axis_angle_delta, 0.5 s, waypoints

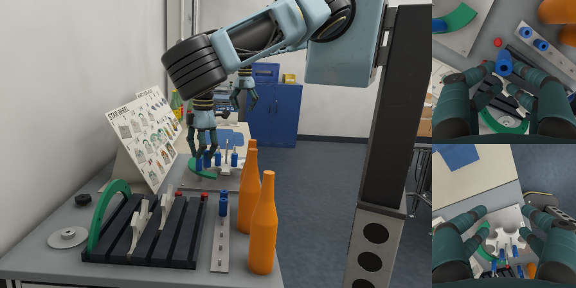R 462 -307 212, -2 -3 -100, -99 -14 3, 46, tips 18 -31 131, 19 31 131, -19 31 130, -19 -31 130. L 373 166 144, 1 -1 -100, -87 49 -1, 19, tips 18 17 131, 19 -18 131, -19 -10 129, -19 11 129. Base. Camera -78 879 426, 47 -83 -29, -86 -50 4

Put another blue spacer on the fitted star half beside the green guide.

right position: 0.0 -0.1 0.0; rotation: 0.91 0.41 0.10 0.1; gripper: 4.6; thumb: 0.0 0.0 0.0; index: 0.0 0.0 0.0; middle: 0.0 0.0 0.0; ring: 0.0 0.0 0.0
left position: 7.2 -12.3 0.7; rotation: -0.06 -0.04 -1.00 10.0; gripper: 0.4; thumb: 0.0 -0.9 -0.3; index: 0.0 1.4 -0.5; middle: 0.0 0.5 -0.2; ring: 0.0 -0.5 -0.2
base: 0.0 0.0 0.0
